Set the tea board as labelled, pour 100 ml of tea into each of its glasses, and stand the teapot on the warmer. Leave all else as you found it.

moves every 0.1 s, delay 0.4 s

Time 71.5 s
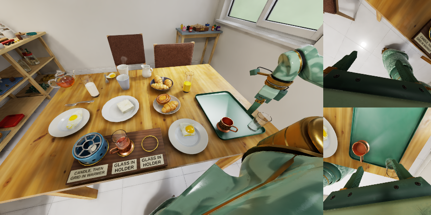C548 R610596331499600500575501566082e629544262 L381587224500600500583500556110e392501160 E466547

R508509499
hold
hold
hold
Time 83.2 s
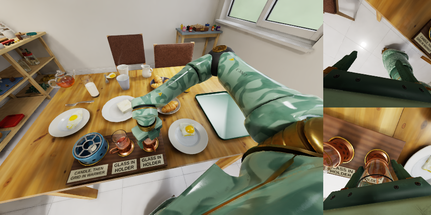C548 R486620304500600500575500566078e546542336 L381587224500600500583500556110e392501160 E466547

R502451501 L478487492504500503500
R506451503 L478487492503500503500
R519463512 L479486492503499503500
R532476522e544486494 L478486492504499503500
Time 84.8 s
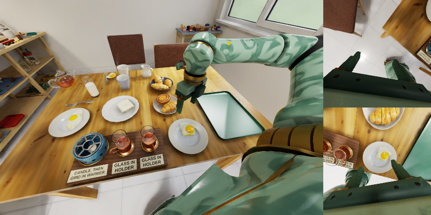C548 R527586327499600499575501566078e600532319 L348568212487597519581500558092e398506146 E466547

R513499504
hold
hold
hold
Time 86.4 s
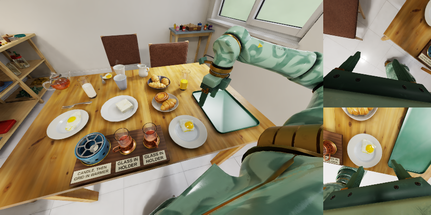C548 R548585334500600499575500566078e613542303 L346566212486597519581500559092e396506145 E466547

B500548457
B500550455
B500553453
B500555452
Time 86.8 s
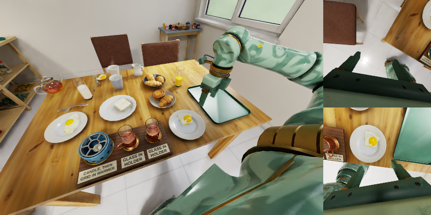C548 R548585334500600500575500566078e614542306 L346566212486597519581500559092e398506145 E466547

B500557450
B500559448
B500560447
B500561446
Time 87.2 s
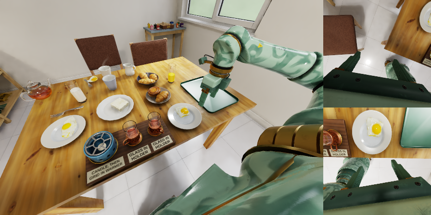C548 R548585334500600500575500566078e613542302 L346566212486597519581500559092e394506146 E466547

B500561445
B501561445
B501561445
R500500500 B500561446
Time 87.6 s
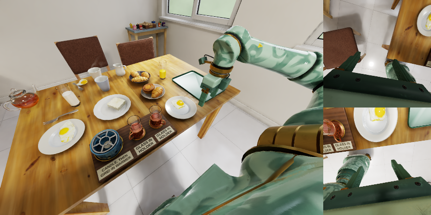C548 R548585334500600500575500566078e613542302 L346566212486597519581500559092e394506146 E466547

B500561446
B500560447
B501558448
B501557450
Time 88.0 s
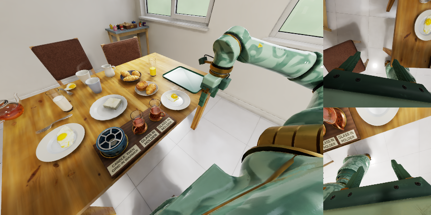C548 R548585334500600500575500566078e614542306 L346566212486597519581500559092e398506146 E466547

B500554452
B499552454
B500549456
B500547459
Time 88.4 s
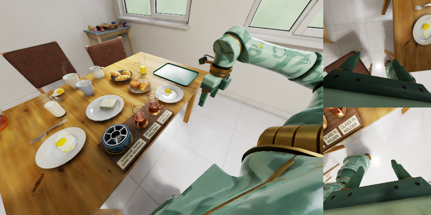C548 R548585334500600500575500566078e614542306 L346566212486597519581500559092e398506146 E466547

B500543462
B500539465
B499536468
B499533471
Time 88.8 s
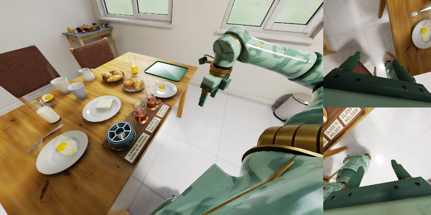C548 R548585334500600500575500566078e613542306 L346566212486597519581500559092e398506146 E466547

B499528474
B500524478
B500520482
B500516487
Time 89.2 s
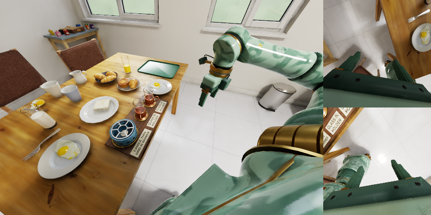C548 R548585334500600500575500566078e614542306 L346566212486597519581500559092e398506145 E466547

B499511491
B499506494
hold
hold
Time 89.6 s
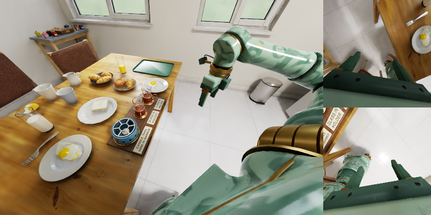C548 R548585334500600500575500566078e614542306 L346566212486597519581500559092e398506145 E466547

hold
hold
hold
E509499
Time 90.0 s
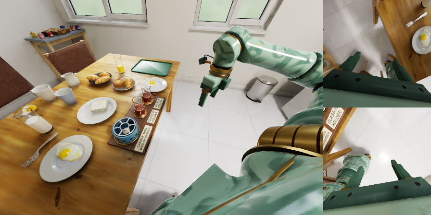C548 R548585334500600500575500566078e614542306 L346566212486597519581500559092e398506146 E466547

E530496
E560492
E593488
E621484
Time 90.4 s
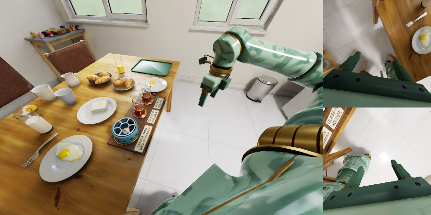C548 R548585334500600500575500566078e614542306 L346566212486597519581500559092e398506146 E466547

E642481
E655479
E658479
E651480
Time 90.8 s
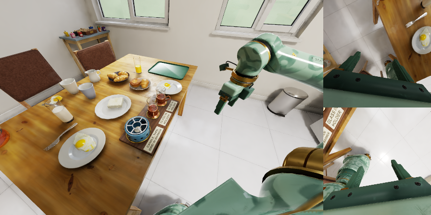C546 R569585321500600500587500549078e627543281 L346567243490597522591500541092e384507168 E478545

E635483
E610486
E577490
E544494
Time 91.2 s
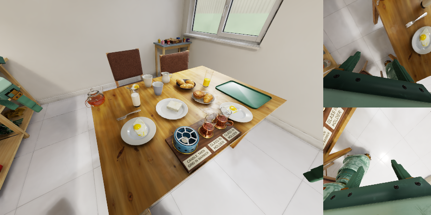C541 R611587261500600500599500488078e634545194 L385569330505597523598500479092e371509247 E514540

hold
hold
hold
hold
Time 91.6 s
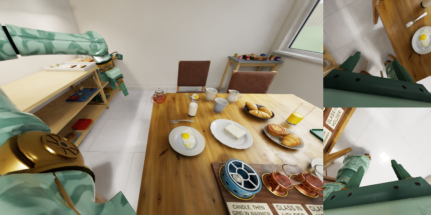C537 R614589201500600500581500441078e600546131 L451570373516597518575500434092e398510307 E544537

hold
hold
R500501500 L500501500
R500505500e501504500 L500505500e502503500
R500513500e501511501 L500513500e504508500
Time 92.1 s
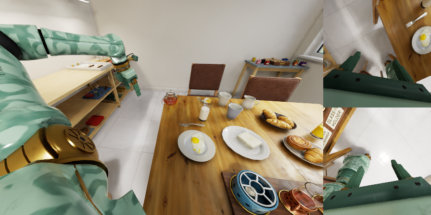C537 R612589193500600500576500435078e593547124 L461570376517597517570500429092e404510314 E548536

R500520501e501517501 L501520501e505513500
R501525501500500501500e501518500 L501525501500500501500e505516501
R500525500e500517500 L500524500e505517500
R500523500e500517500 L500522500e504517499
R500521499e500517500 L500521499e504517499
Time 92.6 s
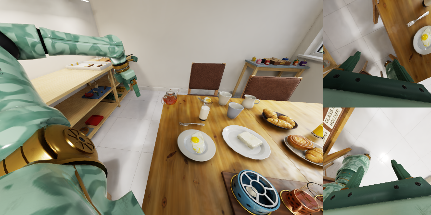C537 R610590192500600500576500435078e592546123 L460572375517597516570500429092e403509313 E548536

R500519500e499515500 L500519500e504516498
R499519500e499515500 L500518500e504516498
R500518499e499514500 L500518499e504516498
R500518499e498511500 L499518499e504516497
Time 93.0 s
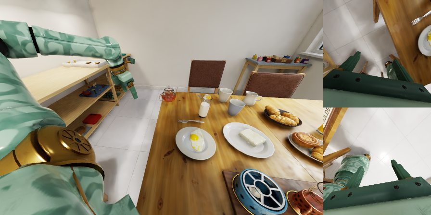C537 R607591189499600500576501435078e589544120 L457573372516597517570501429092e401507310 E548536

R499519499e497508500 L499519499e504516497
R499519500e496505500 L499518499e504516497
R499514500e494501500 L499513499500500499500e504514495
R499507499500500499500e493495500 L499506499e503509494
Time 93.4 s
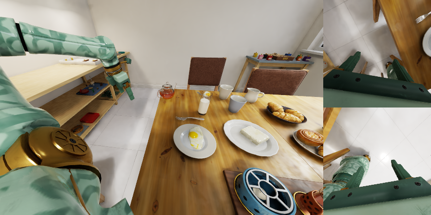C537 R604590185499600500576501435078e585541116 L454572369516597517570501429092e399505306 E548536

Re494492499
R499499499 L499499499
hold
hold
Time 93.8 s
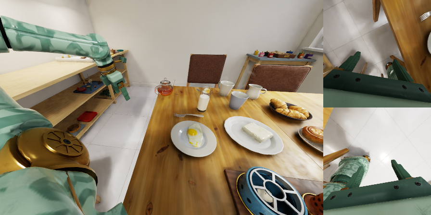C537 R599588182499600500576501435078e579534113 L449570365517597517570500429092e397502300 E548536

L501501502
L506501509501500499500
L512503517
L521505529502501498500
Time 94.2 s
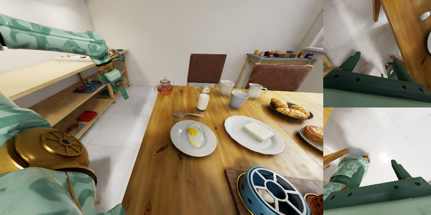C537 R599588181500600500576500435078e578532112 L449569364517597517570500429092e397502299 E548536

L528506539503501497500
L532506544503500497500
L533506546503500496500
L531506546504500496500e529517535
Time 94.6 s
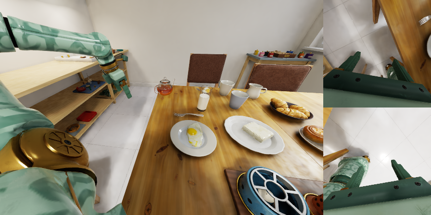C537 R599588181500600500576500435078e578532113 L453569370518597517570500429092e399503303 E548536

L530506546504499496500e535510530
L531506547505499497500
L532505548505500497500
L532504546505501496500
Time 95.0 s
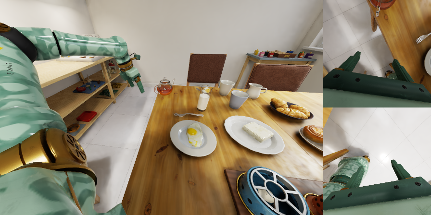C537 R599588181500600500576500435078e578532112 L466572389523595521569499427092e407512320 E548536

L529503543504500496500e545520522
L524503535504500497500e538522518
L517503525503500498500e529519512
L510501514e518512507
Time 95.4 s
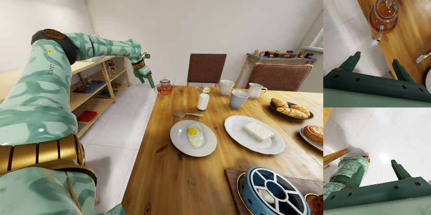C537 R599587181500600500576500435078e578532112 L480574408527593525569500427092e425515332 E548536

L505500506e508507503
L502499503
L501499501
hold
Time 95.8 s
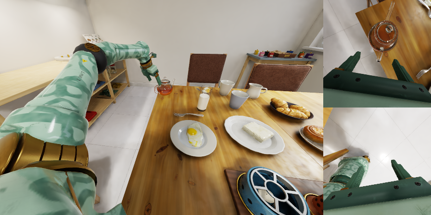C537 R599588181500600500576500435078e578532112 L490576422530591528568500427092e442523340 E548536

hold
hold
hold
L504508498500500499478
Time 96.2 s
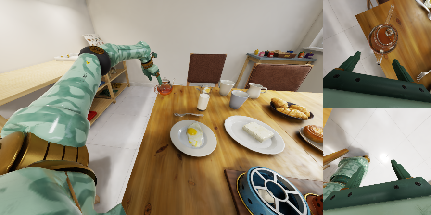C537 R599588181500600500576500435078e578532112 L491576423530591529568500427092e444525341 E548536

Re500499500 L507518497e496509502
L508527498501500500500
L508530501
L507525502
L504517502
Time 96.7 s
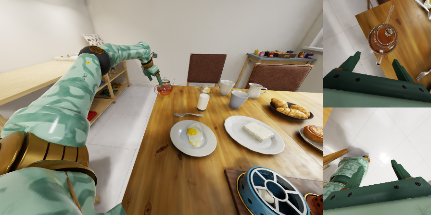C537 R599588181500600500576500435078e578532113 L492577422531591529568500427091e444525341 E548536

L501508501
hold
hold
L499499500500500500460
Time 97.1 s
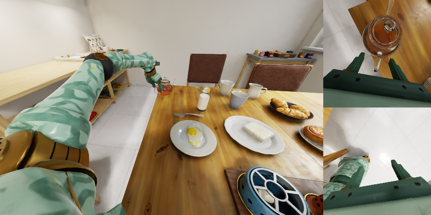C537 R599588181500600500576500435078e578532112 L496589423531590529568500427070e445531342 E548536

L499499500500500500460
L500499500500500500460
L500500500500500500465
hold
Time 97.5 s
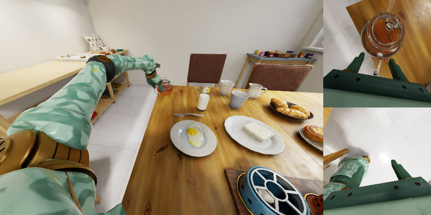C537 R599588181500600500576500435078e578532113 L496591423531590529568500427070e446532343 E548536

hold
hold
hold
L501494500
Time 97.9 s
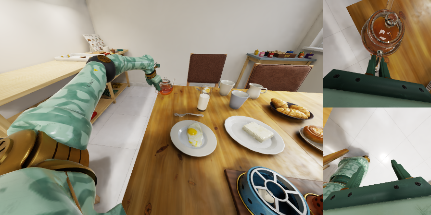C537 R599588181500600500576500435078e578532113 L496591423531591529568500427010e446532343 E548536

L501488500
R500499499501500500500 L500483500
L501481501
L500484500
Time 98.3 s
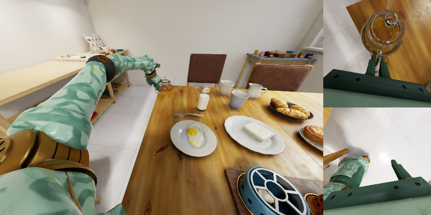C537 R599588181500600500576500435078e578532113 L496591423531591529568500427010e446532343 E548536

L500491500
hold
hold
L500496500502500497500
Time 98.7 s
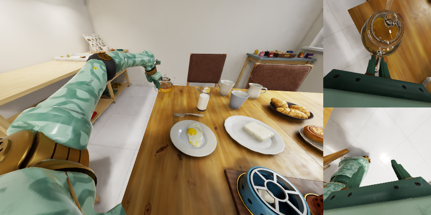C537 R599587181499600500576501435078e577532112 L496586423530591528568500427010e448530342 E548536

hold
L499495498502501498500
L498494494502504498500
L497494489502507498500
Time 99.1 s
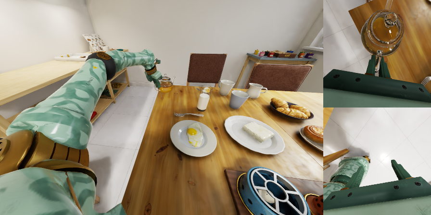C537 R599587181499600500576501435078e577531112 L496586422530591528568500427010e447530342 E548536

L495494484502510498500
L494493479501513498500
L492492476501515498500
L492492474501516498500
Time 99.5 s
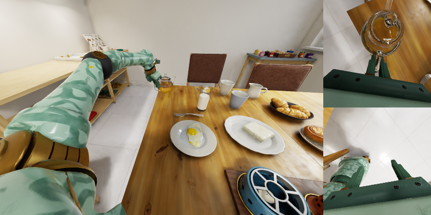C537 R599588181499600500576501435078e577531112 L495585421532591527565500424010e444529342 E548536

L492493473501516498500
L492493473501516498500
L491493473501516498500
L491493473501516498500
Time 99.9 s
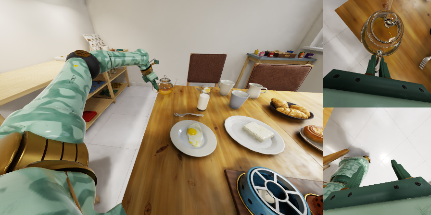C537 R599587181499600500576501435078e577531112 L492583412537591521548500412010e434528339 E548536

L491494473501516498500
L492494472500517498500
L491495472500517498500
L491495473500516498500
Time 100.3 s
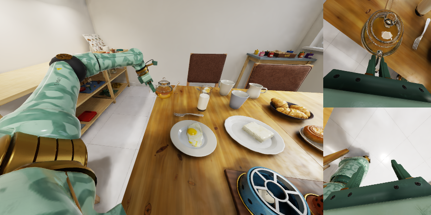C537 R599588181499600500576501435078e577531112 L488582400541591511526500403010e423530336 E548536

L491495472500516497500
L491495472500516497500
L491496473500516498500
L491497473500517498500
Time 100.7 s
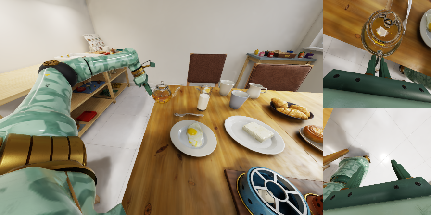C537 R599588181499600500576501435078e577531112 L484581389542591501501501400010e415534333 E548536

L490497472500516498500
L490496474499515498500
L492496477499513498500
L494497482499511498500
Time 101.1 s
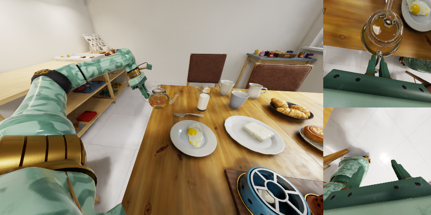C537 R599588181499600500576501435078e577532112 L480581376541591490473501404010e408542329 E548536

L495497486499508498500
L497496491499504498500
hold
hold
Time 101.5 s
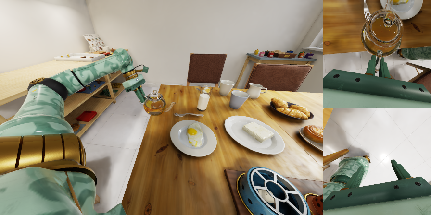C537 R599588181499600500576501435078e577532112 L476580368538591483456501410010e405546327 E548536

L500497499498501498500
hold
L499497499498500498500
hold
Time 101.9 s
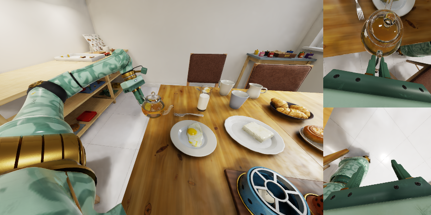C537 R599588181499600500576501435078e577532112 L475580365537591481451501413010e404548326 E548536

hold
R500498499e500496501 L500495499
R499493499e499487500 L500489498499500497500e499491499
R499486499e498478500 L500482498e499482499
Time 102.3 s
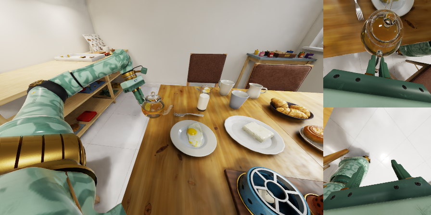C537 R599588181499600500576501435078e577532112 L475580365537591479451500413010e404547327 E548536

R499479498e498473499 L499476498e499474498
R499475498501500499500e498473499 L499472498e499469498
R499472499e499473499 L500468499e499463498
R499474499e501476500 L500470498e499460497
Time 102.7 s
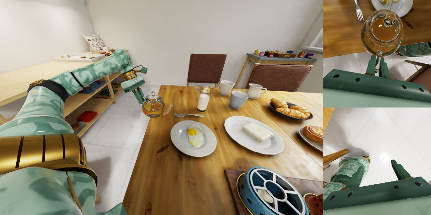C537 R600587182500600500576500435078e578531113 L476580365537590479451500413010e404548327 E548536

R500476499e502479500 L500472499500500498500e499459496
R500478500e502481500 L499475499e499460496
R499479499500500500500e502483500 L499476499e501463497
R500479499e502484500 L499476500e502465497
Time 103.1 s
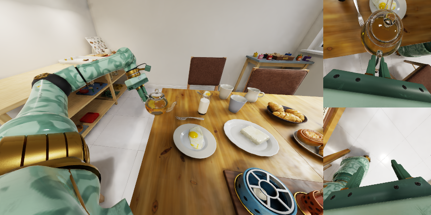C537 R604586186501600501576500435078e582528116 L481579369538590479451500413010e409541330 E548536

R500479500e502485500 L500477500e502467497
R500482499e502487500 L500479500e502470498
R500481499e502487500 L499478499e502469497
R500480499500500500500e502487500 L499477499e503470497
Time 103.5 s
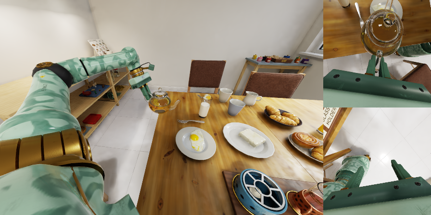C537 R608586189500600501576500435078e586530120 L484579373538590479451500413010e413533332 E548536

R500482499e502490501 L500479499e503475498
R500485500e502491501 L500482500e503479499
R500487500e502491501 L500484500e502480499
R500491500500500500500e502490501 L500488499e503482500
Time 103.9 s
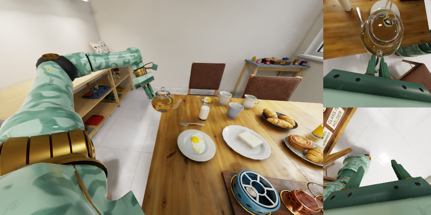C537 R611587192500600501576500435078e590533122 L487580376538590479451500413010e417531334 E548536

Re501491501 L500494499499500499500e502492501
hold
R500499500500500500500
hold
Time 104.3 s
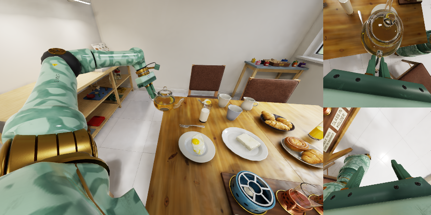C537 R614588195500600500576500435078e593537125 L490581378538590479451500413010e421527336 E548536

hold
R500499499 B500498499
B497491493
B493480484
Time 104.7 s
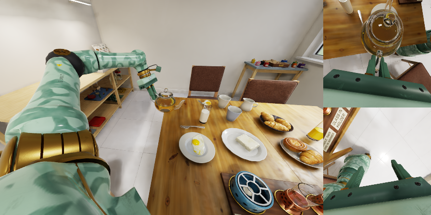C537 R614590195500600500576500435078e594536126 L491583379537591479451500413010e422527336 E548536

L501494495499500498500 B490470475
B488464471
B488464472
L499497500 B491471477
